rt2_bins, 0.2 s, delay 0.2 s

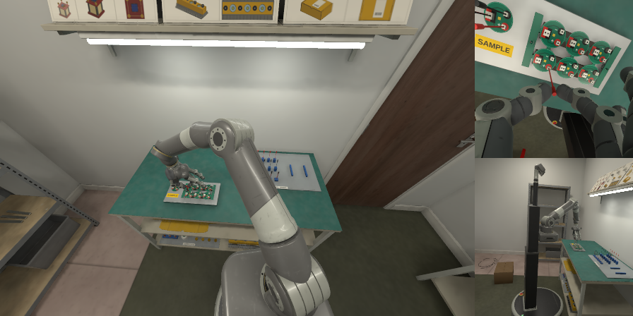R 563 370 149, 1 -11 -99, 10 -99 11, 5, tips 0 -15 174, 30 96 176, 0 13 178, -30 98 175. Base. Head -7 46. Camera 20 147 896, 69 -9 -72, -12 -99 0

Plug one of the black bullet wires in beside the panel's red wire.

0 129 127 143 128 128 132 236 128 127 129 128 140 121 128 129 128 128 139 121 128 128 128 128 128
